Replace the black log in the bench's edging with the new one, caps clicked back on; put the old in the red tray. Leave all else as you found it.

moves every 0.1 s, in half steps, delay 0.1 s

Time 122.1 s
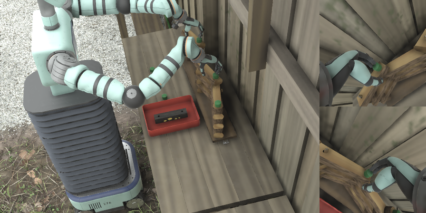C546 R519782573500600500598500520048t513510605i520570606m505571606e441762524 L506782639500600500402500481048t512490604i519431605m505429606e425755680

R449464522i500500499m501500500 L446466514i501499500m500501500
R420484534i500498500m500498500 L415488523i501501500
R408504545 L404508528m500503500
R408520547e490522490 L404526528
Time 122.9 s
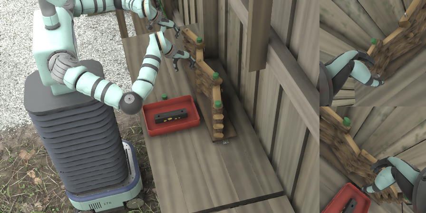C546 R487790589501600500598499520048t513509605i520570605m505570606e437767517 L472791648501600500402501481049t512491605i520430605m505430605e413767706

R430576528 L428576510
R436580525 L432580509
R440584524 L434582508
R444584523 L438580506
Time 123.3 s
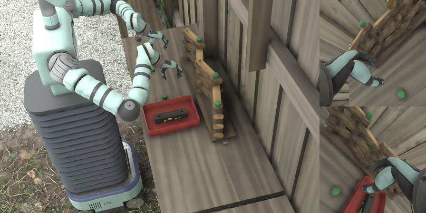C546 R473808594500600500598500520048t513509605i520570605m505570606e433778518 L457809650501600500402501481049t512491605i520430605m505430605e404778713

R451578519 L448576505
R462572515 L460570505
R475560510 L474558502
R486546503 L486544501
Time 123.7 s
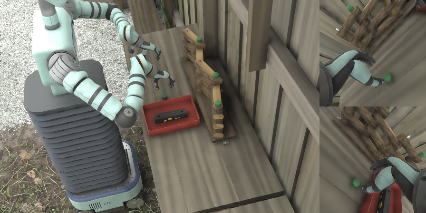C546 R464824598500600500598500520048t513509605i520570605m505570606e428788520 L449824651500600500402500481049t512491605i520430605m505430605e396787715

R494524499 L494524499
R498506500 L498506498
L498500500
hold
